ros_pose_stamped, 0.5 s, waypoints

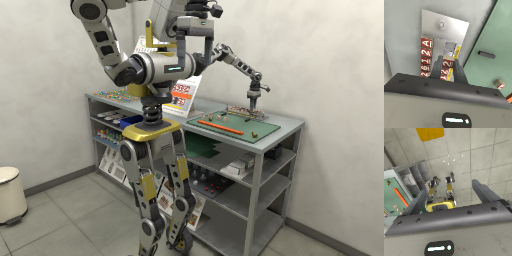R 364 -173 1268, 0 0 -100, 0 -100 0, 110. L 144 712 916, 0 0 -100, 2 -100 0, 25. Base. Camera 839 -754 1326, -60 73 -34, 76 64 2
right_pose: {position: {x: 0.3644, y: -0.1727, z: 1.2675}, orientation: {x: -1.000, y: 0.000, z: 0.000, w: 0.001}}
right_gripper: {position: 0.1100}
left_pose: {position: {x: 0.1444, y: 0.7117, z: 0.9162}, orientation: {x: -1.000, y: -0.011, z: -0.001, w: 0.001}}
left_gripper: {position: 0.0248}
base: {forward: 0.0000, left: 0.0000, turn_left: 0.000}

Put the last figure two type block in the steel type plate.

right_pose: {position: {x: 0.3646, y: -0.1722, z: 1.2672}, orientation: {x: -1.000, y: 0.000, z: 0.000, w: 0.000}}
left_pose: {position: {x: 0.1457, y: 0.7102, z: 0.9042}, orientation: {x: -1.000, y: -0.011, z: -0.001, w: 0.001}}
left_gripper: {position: 0.0148}
base: {forward: -0.0007, left: 0.0000, turn_left: 0.000}
